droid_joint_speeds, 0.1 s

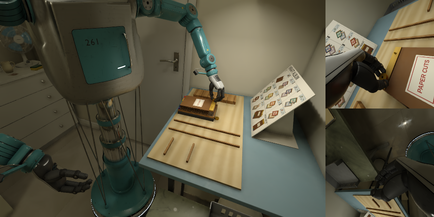R joints 49 66 -112 102 -90 -16 -31, 369 -242 116, 70 72 -2, -4 1 -100, 24, tips 15 27 124, 21 67 125, 5 66 125. L joints 8 85 -59 90 -12 1 92, 319 519 91, 0 1 -100, -99 15 0, 17, tips 15 -30 124, 24 -61 125, 6 -62 125. Torso joints 479. Base. Camera 741 -268 540, -64 57 -52, 67 74 -1

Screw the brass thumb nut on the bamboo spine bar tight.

[0.00, 0.00, 0.00, 0.00, 0.00, 0.00, 0.00, 0.74, 0.000, 0.000, 0.000, 0.000, 0.000, 0.000, 0.000, 0.000, 0.000, 0.40, -0.35, 0.07, -0.96, -0.84, 1.81, -0.72, 0.98, 0.000, 0.000, 0.000, 0.000, 0.000, 0.000, 0.000, 0.000, 0.000, 0.000, 0.000, 0.000, 0.00]
